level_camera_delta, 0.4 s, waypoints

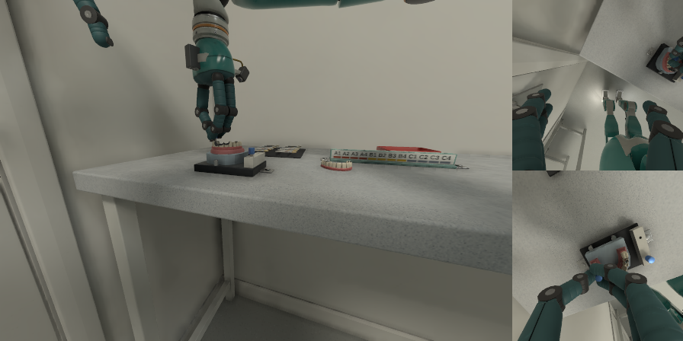R -79 9 335, -1 100 -1, 75 1 -66, 0, tips 0 -9 144, 12 -3 142, -12 5 146. L -267 -114 239, 0 100 0, 99 0 10, 126, tips 0 75 145, 12 -74 147, -12 -74 147. Base. Camera 78, 0 24 97, 100 0 0

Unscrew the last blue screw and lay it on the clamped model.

R503499500500490500514t500493501i500518504m500511500 L501500500 B500500500
